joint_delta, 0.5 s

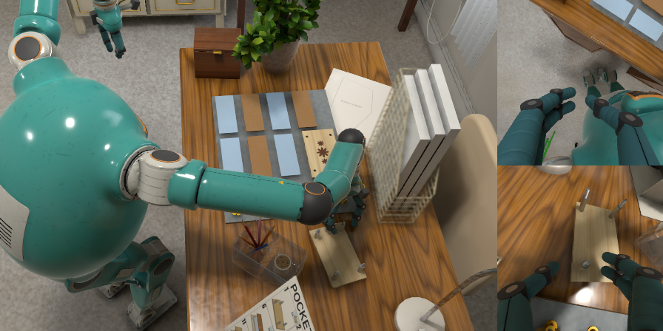R joints 84 80 -76 81 -102 105 40, 431 -537 36, -45 -45 -77, -88 39 29, 62, tips 0 -40 145, 12 40 146, -12 39 146. L joints 132 74 -52 137 -43 99 -3, 253 149 321, 0 1 -100, -26 -97 0, 14, tips 0 16 146, 12 -14 147, -12 -14 147. Torso joints 397. Base. Camera -235 -736 1271, 42 35 -84, 69 -72 5

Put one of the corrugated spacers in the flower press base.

R510510505510504514498505t500498500i500502500m500503500 L500500500500500500500501t500501500i500499500m500499500 B500500500
